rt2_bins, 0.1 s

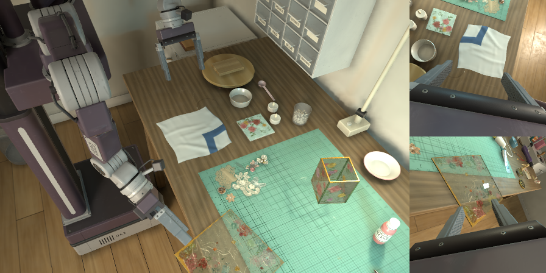R 188 -637 61, 43 -69 -58, -12 -69 72, 61. L 385 -172 179, 2 -45 -89, -100 -6 0, 110. Camera 90 -981 845, 27 60 -76, 91 -41 0

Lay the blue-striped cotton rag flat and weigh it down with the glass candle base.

0 124 131 127 113 129 131 113 128 128 128 128 128 128 0
